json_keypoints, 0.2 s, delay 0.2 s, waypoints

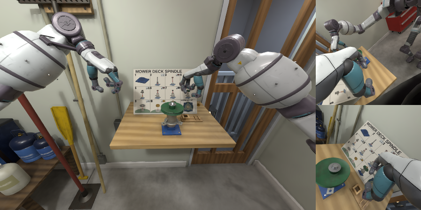R 779 -194 168, 2 4 -100, 87 49 4, 18, tips 24 31 133, 25 85 135, 9 54 93. L 696 187 219, 1 0 -100, 28 96 0, 24, tips 24 -28 133, 25 -89 135, 9 -54 93. Camera 268 -4 381, 88 -4 -47, -5 -100 0
{"right": {"points": [776.2, -198.3, 287.8, 762.0, -203.2, 167.2, 795.4, -184.7, 168.6], "thumb": [24.1, 30.9, 133.2], "index": [25.3, 84.8, 135.3], "middle": [8.7, 54.3, 92.9]}, "left": {"points": [695.6, 186.6, 338.7, 702.5, 207.7, 218.8, 690.5, 165.8, 218.7], "thumb": [23.9, -27.6, 133.4], "index": [24.9, -88.8, 134.9], "middle": [8.7, -54.3, 92.6]}}

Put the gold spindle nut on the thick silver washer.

{"right": {"points": [814.9, -270.5, 269.8, 800.6, -269.6, 149.3, 836.0, -262.7, 150.5], "thumb": [24.0, 30.5, 133.1], "index": [25.4, 83.2, 135.3], "middle": [7.7, 54.3, 92.8]}, "left": {"points": [695.7, 186.2, 338.8, 702.3, 207.6, 218.9, 690.2, 165.5, 218.7], "thumb": [24.1, -26.3, 133.3], "index": [24.5, -88.6, 134.9], "middle": [8.7, -54.6, 92.3]}}
